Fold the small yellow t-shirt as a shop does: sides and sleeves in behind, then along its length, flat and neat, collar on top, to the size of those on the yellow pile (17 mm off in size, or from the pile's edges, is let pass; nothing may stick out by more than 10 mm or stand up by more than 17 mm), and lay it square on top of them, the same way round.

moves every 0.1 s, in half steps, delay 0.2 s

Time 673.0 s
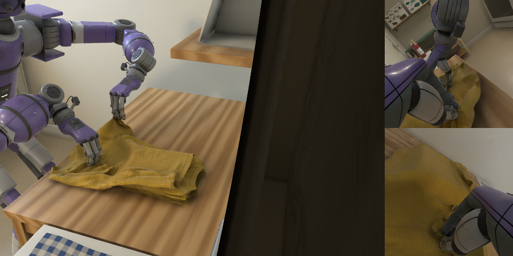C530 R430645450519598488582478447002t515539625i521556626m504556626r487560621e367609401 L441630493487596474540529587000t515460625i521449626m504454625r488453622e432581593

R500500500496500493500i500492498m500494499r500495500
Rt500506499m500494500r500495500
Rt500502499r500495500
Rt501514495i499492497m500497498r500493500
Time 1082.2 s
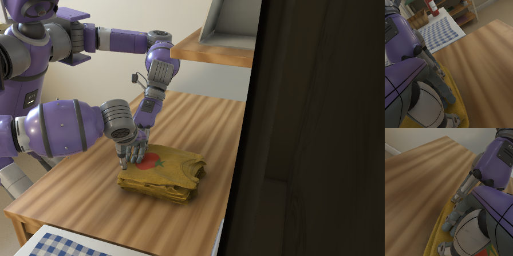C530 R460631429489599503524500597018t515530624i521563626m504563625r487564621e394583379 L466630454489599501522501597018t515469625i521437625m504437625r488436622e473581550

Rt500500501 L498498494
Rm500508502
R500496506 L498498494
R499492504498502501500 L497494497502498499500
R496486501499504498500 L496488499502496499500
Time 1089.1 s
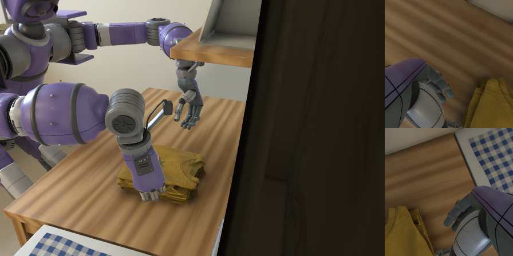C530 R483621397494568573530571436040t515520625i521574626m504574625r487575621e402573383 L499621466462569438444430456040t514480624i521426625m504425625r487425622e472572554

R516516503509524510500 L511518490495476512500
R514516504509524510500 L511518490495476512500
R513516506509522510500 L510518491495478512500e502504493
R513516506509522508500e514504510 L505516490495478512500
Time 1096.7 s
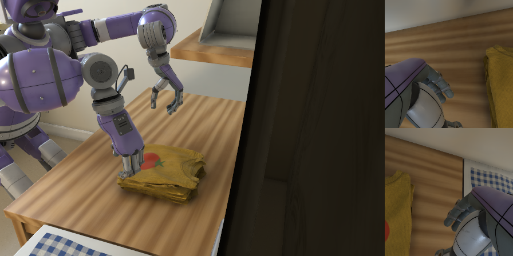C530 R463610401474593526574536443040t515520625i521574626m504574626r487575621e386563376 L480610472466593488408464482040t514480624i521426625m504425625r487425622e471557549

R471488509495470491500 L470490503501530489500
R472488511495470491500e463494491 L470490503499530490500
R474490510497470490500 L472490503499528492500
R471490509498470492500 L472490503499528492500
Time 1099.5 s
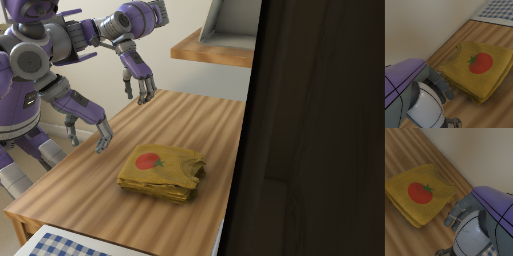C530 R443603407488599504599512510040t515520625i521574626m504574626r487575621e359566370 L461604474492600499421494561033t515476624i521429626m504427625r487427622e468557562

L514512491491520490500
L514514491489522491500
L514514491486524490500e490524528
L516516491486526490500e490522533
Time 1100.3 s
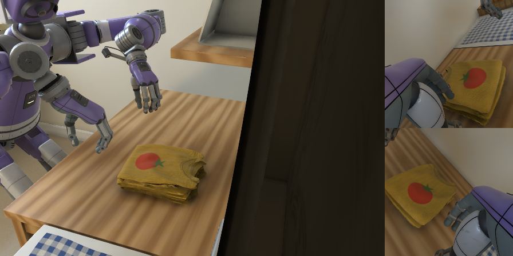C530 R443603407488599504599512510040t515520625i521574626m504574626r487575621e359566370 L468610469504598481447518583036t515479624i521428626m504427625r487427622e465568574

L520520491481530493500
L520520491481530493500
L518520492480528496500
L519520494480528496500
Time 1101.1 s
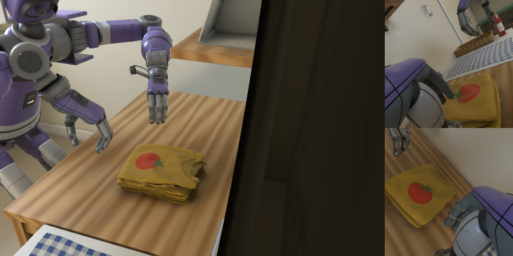C530 R443603407488599504599512510040t515520625i521574626m504574626r487575621e359566370 L476618465498589454486545588036t515479624i521428626m504427625r487427622e461574580

L519520494483526499500e496584489
L519520494481526500500
L517518493481522500500
L515520493482520502500
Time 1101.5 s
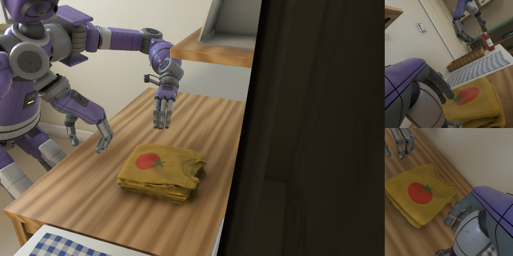C530 R443603407488599504599512510040t515520625i521574626m504574626r487575621e359566370 L480622463489582444501556583036t515479624i521428626m504427625r487427622e461590578

L515520495484520501500
L513518496485518500500
L511516494488514502500e498544467
L511516494490512503500e496542468
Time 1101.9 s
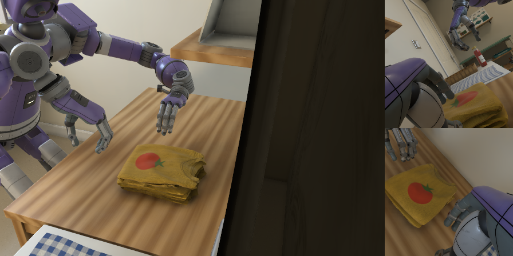C530 R443603407488599504599512510040t515520625i521574626m504574626r487575621e359566370 L483626462480575437512566574036t515479624i521428626m504427625r487427622e460601572

L509518495492510502500e497534472
L504516494492506502500e498526480
L503512495494502502500e495522485
L501512496496500501500e492522488
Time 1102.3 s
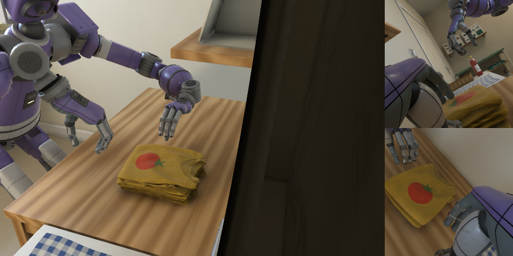C530 R443603407488599504599512510040t515520625i521574626m504574626r487575621e359566370 L485629461473570433516571568036t515479624i521428626m504427625r487427622e460609566

L498512492496500499500e494518487
L497512490e494518487
L498510488498500501500
L498508488
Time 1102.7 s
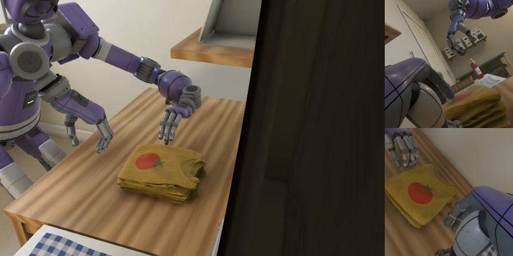C530 R443603407488599504599512510040t515520625i521574626m504574626r487575621e359566370 L485632459473568431516573566036t515479624i521428626m504427625r487427622e458613563

L499504490
L497502490
L496500489
L496498489
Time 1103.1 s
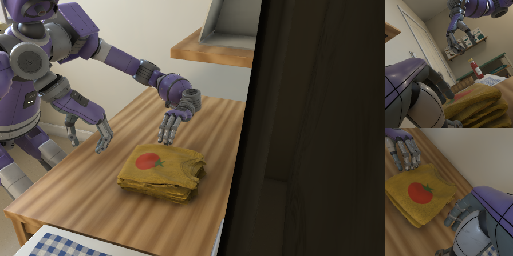C530 R443603407488599504599512510040t515520625i521574626m504574626r487575621e359566370 L484633457473567431515574566036t515479624i521428626m504427625r487427622e458615561

L498500488
L498500488
L496500489
L497500490
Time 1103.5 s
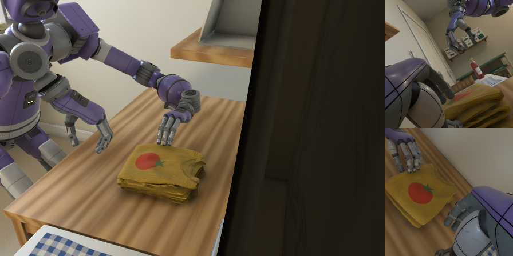C530 R443603407488599504599512510040t515520625i521574626m504574626r487575621e359566370 L483633454473567431515574566036t515479624i521428626m504427625r487427622e458615559

L498500492
hold
L499500498
L499500498
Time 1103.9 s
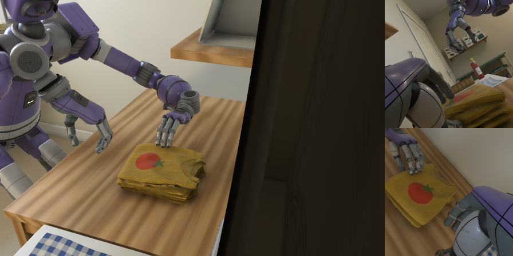C530 R443603407488599504599512510040t515520625i521574626m504574626r487575621e359566370 L483633453473567431516574566036t515479624i521428626m504427625r487427622e458616558

hold
hold
L500502500506500498500t500499500i500502500m500501500r500502500
L500504500511500496500t500493500i500508500m500507500r500508500
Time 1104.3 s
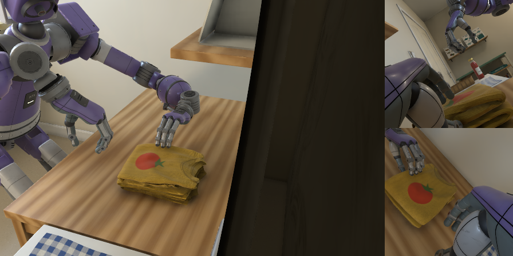C530 R443603407488599504599512510040t515520625i521574626m504574626r487575621e359566370 L483633452473567431516574566036t515479624i521428626m504427625r487427622e458616558

L500504500518500496500t500489500i500511500m500512500r500511500
L500504500520500496500t500492499i500505499m500502500r500506500
L503504501522500495500t502479494i499512496m501505498r500505500
L501504502523500495500t504468486i499519492m501509496r500505500
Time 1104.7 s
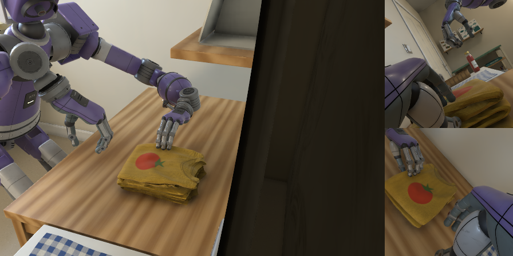C530 R443603407488599504599512510040t515520625i521574626m504574626r487575621e359566370 L483634453475576440517565574018t515470624i521437626m504436625r487436622e461611559

L501502502523500495500t504469486i499519493m501511496
L501504502523500495500t503478489e518464498
L500504500523500495500t502480490m500506498r500502500
L499502498523500495500t501482492i499515495r500503500
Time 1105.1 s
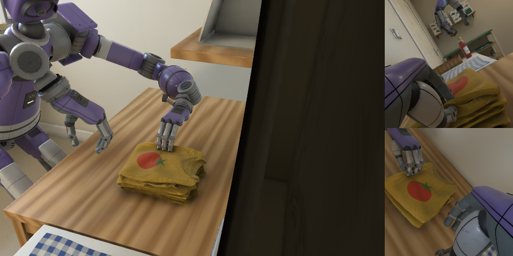C530 R443603407488599504599512510040t515520625i521574626m504574626r487575621e359566370 L483635453478586454520550584002t517458621i521441624m505440623r487441622e465604558

L499502498521500493500t501486494i499513496m500505499
L499504498519500494500t500489496i499511497m500504500r500503499
L500504500516500497500t500493498i500509498m500503500r500503499
L500504500510500499500t500496499i500506499m500502500r500504499
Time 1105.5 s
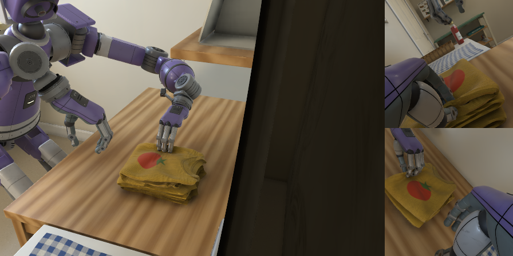C530 R443603407488599504599512510040t515520625i521574626m504574626r487575621e359566370 L483635453482593467521536591003t516459622i520442624m504440624r487442622e468598556

Lt500498500i500505499
Lt499499500i500503499
Lt499500500i500502499m500501500
Lt499500500i500501500
Lt499500500m500500501
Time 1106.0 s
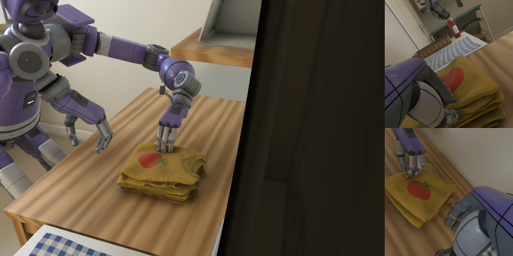C530 R443603407488599504599512510040t515520625i521574626m504574626r487575621e359566370 L483635453482594471521532592008t516464624i521442625m504440624r487444622e469597555

R500500500 Lt499500500i500501500
hold
Lr500502500
L501504502502500499500t500502500i500498500m500498500r500499500
L501500504504500499500t500508501i500491501m500492501r500490500
L500500506506500500500t500514500i500485500m500487500r501487500
L500498506506500500500t500514500i500486500m500487500r501483500
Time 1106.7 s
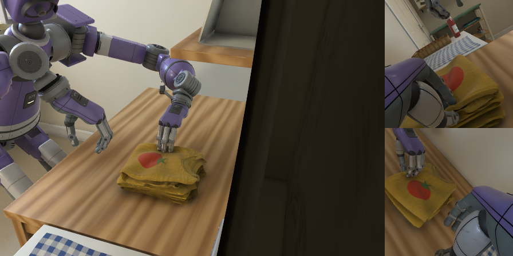C530 R443603407488599504599512510040t515520625i521574626m504574626r487575621e359566370 L483635454483595473522531593013t515467624i521440625m504438625r487442622e469596555

L501494504i500489500m500489500r501488499
L501490504504500499500i500495500m499493500r500492499
L501486504i500499500m500498500r500497500
L502484506502500499500m500501500
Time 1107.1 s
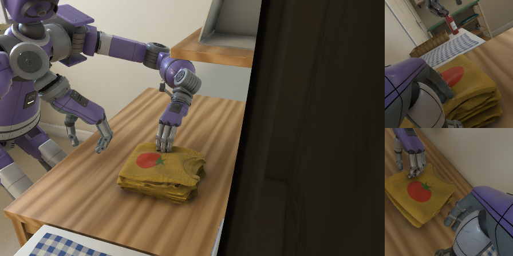C530 R443603407488599504599512510040t515520625i521574626m504574626r487575621e359566370 L484634455483596476522527594041t515480624i521425625m504424625r488426621e469594555

L502482506502500499500
L501478504502502499500m500502500e504480501
L499480504502500499500
L498484507504496499500
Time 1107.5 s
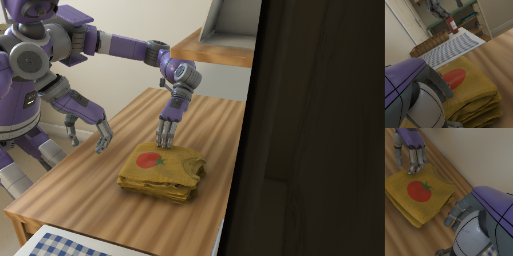C530 R443603407488599504599512510040t515520625i521574626m504574626r487575621e359566370 L484630456484596478522526594041t515481624i521425625m504425625r488424622e470591556

L497480509504492499500
L495474512504490499500
L492472513504488499500
L492474513506486498500
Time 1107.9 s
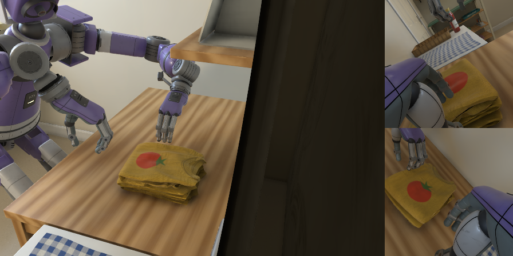C530 R443603407488599504599512510040t515520625i521574626m504574626r487575621e359566370 L483626458486597479517523596040t515481624i521425625m504426625r488424622e470588559

L491476511506486498500
L490480509506486498500
L489482510506484500500
L489484510506482500500
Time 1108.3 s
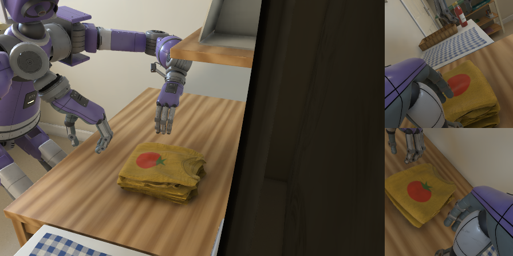C530 R443603407488599504599512510040t515520625i521574626m504574626r487575621e359566370 L481620461490598482507519598040t515481624i521425625m504426625r488424622e469583563

L487484511506480498500
L485484511506478498500
L485484511506478500500
L485484511506478500500e497474509
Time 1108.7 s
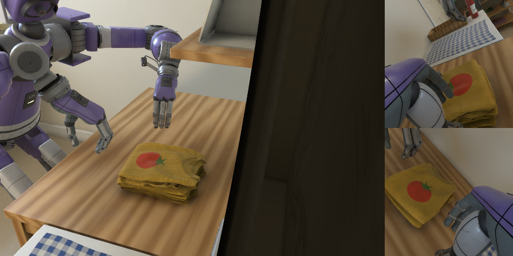C530 R443603407488599504599512510040t515520625i521574626m504574626r487575621e359566370 L479617463493599485492514599040t515481624i521425625m504426625r488425622e468578567

L483484512506476500500
L480484511507474502500
L480484511509474501500
L481484512509474501500
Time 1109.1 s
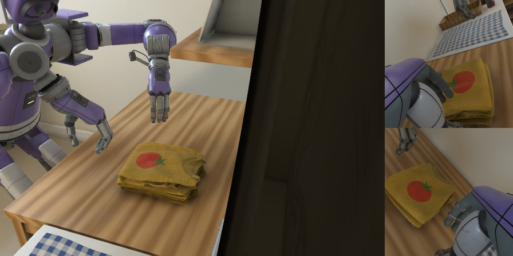C530 R443603407488599504599512510040t515520625i521574626m504574626r487575621e359566370 L475613466495599489474509596040t515481624i521425625m504426625r488425622e467574569

L480486511507474502500
L482486510507474502500
L482486510507474502500
L480486511508474504500
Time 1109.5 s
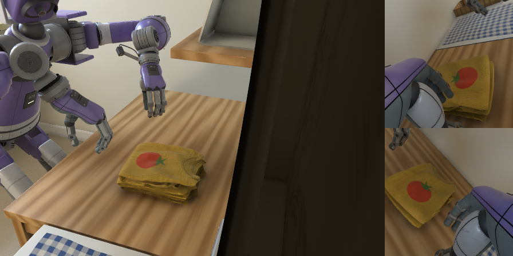C530 R443603407488599504599512510040t515520625i521574626m504574626r487575621e359566370 L471610469495600494456504590040t515481624i521425625m504426625r488425622e467570569

L480488511508474504500
L482488510508474504500e505474488
L484488509507476502500
L484490509505476503500
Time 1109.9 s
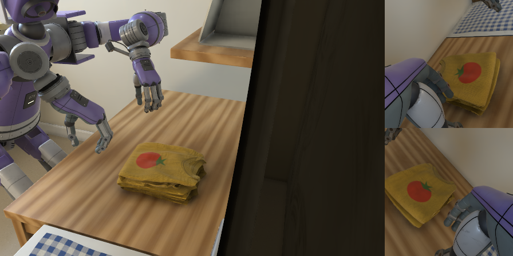C530 R443603407488599504599512510040t515520625i521574626m504574626r487575621e359566370 L467607471494600498439498579040t515481624i521425625m504426625r488425622e468566566

L484490509506478504500
L486490509506480504500
L485492507505482503500
L485492507503482503500
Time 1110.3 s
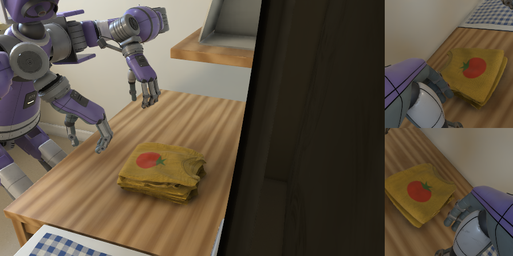C530 R443603407488599504599512510040t515520625i521574626m504574626r487575621e359566370 L463605473491600500427493568040t515481624i521425625m504426625r488425622e469562563

L487492506503484503500
L492494507503486503500
L493496504503488503500
L492496502503490501500
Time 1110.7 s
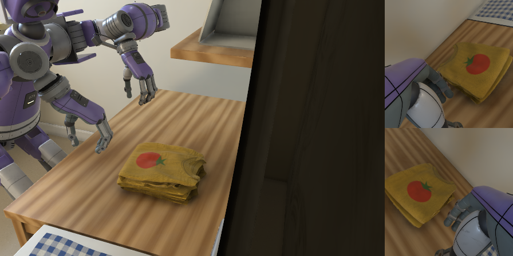C530 R443603407488599504599512510040t515520625i521574626m504574626r487575621e359566370 L461604475489599501419490558040t515481624i521425625m504426625r488425622e469560561

L494498502503494501500
L496498501501496502500
hold
hold
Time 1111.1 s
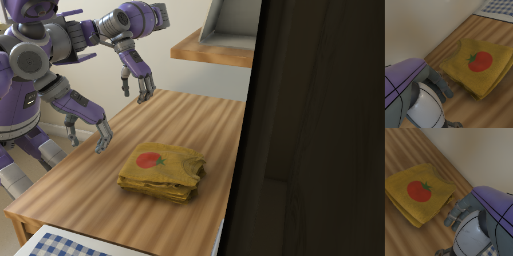C530 R443603407488599504599512510040t515520625i521574626m504574626r487575621e359566370 L459603475487599502416488553040t515481624i521425625m504426625r488425622e469559559

hold
hold
hold
hold
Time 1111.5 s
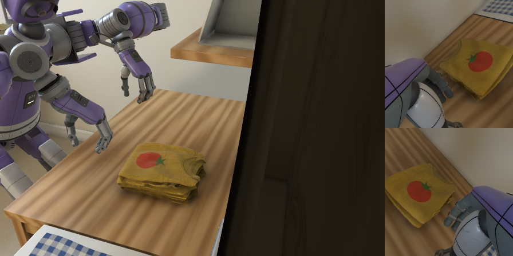C530 R443603407488599504599512510040t515520625i521574626m504574626r487575621e359566370 L459603475487599502416488553040t515481624i521425625m504426625r488425622e469559559

hold
hold
hold
hold
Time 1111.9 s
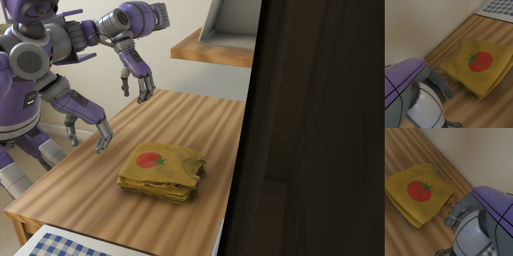C530 R443603407488599504599512510040t515520625i521574626m504574626r487575621e359566370 L459603475487599502416488553040t515481624i521425625m504426625r488425622e469559559

done
